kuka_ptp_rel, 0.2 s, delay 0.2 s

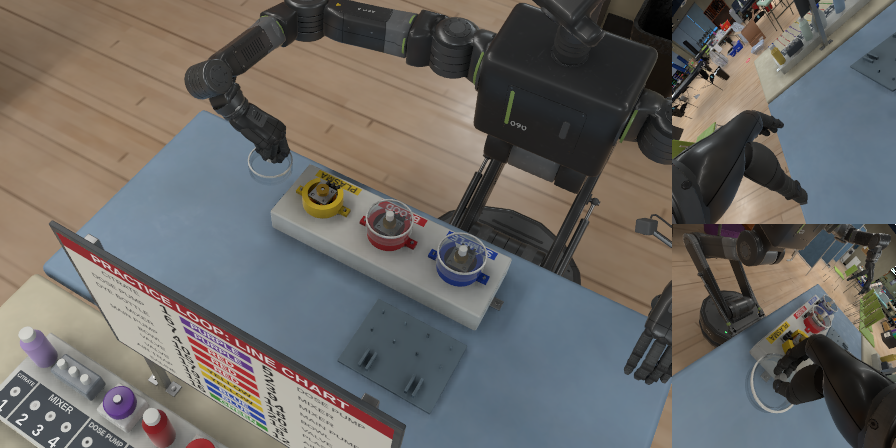R joints 99 82 -82 81 125 -104 -100, 389 -476 130, 0 -1 -100, -26 97 -1, 7, tips 16 35 125, 24 55 126, 6 59 126, -10 41 58, -22 42 52. L joints 91 83 -62 130 74 -79 47, 439 326 180, 0 0 -100, -100 0 0, 96, tips 15 12 123, 21 -106 124, 4 -106 125, -13 -107 122, -28 -104 102. Torso joints 164. Base. Camera 1130 148 1200, -50 -31 -81, -53 85 0

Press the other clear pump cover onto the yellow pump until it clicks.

R: PTP_REL {A1 0.06, A2 -1.66, A3 2.06, A4 6.35, A5 1.41, A6 3.41, A7 7.69}
R: GRIP(0.0)
R: SET_ring({ring_x 0.0, ring_y 1.1, ring_z -1.1})
